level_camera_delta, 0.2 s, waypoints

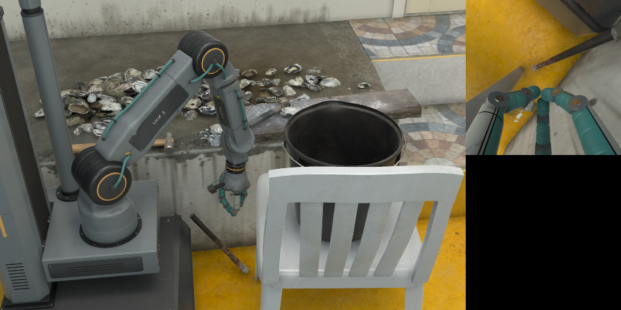R -31 1262 1474, -8 100 -6, -21 4 98, 3, tips 0 -13 146, 5 3 147, -9 5 147. Camera 1526, -1 58 81, 100 2 0

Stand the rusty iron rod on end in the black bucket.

R500500500499500501497t500505500i499499499m505498500
